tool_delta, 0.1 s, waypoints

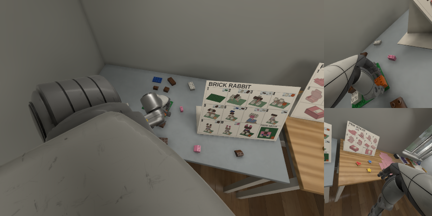R 657 412 -77, 0 100 0, 83 0 56, 104, tips 9 -10 133, 25 112 135, 7 113 135, -11 113 131. L 11 726 483, 0 100 0, -43 0 -90, 25, tips 15 -30 134, 27 -71 135, 8 -71 135, -11 -47 60. Base. Head 55 55. Camera 767, 0 82 57, 100 0 0

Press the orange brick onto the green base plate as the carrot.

R500500500500500500500 L500500500500500500486t507458480i496522492m497522490r500500500 B500500500 E497500
